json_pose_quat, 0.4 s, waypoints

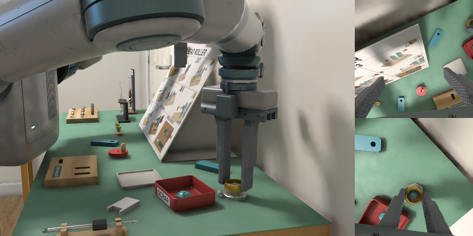R 542 -163 33, 0 0 -100, 78 -63 -1, 37. L 434 87 235, 0 0 -100, 0 -100 0, 128. Camera 468 -824 275, -5 98 -19, 100 5 0
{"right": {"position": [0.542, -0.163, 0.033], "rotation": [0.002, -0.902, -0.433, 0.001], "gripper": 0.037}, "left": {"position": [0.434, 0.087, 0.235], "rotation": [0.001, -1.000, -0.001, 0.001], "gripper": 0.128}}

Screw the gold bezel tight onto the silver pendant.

{"right": {"position": [0.542, -0.163, 0.027], "gripper": 0.000}, "left": {"rotation": [0.000, -1.000, -0.001, 0.000]}}
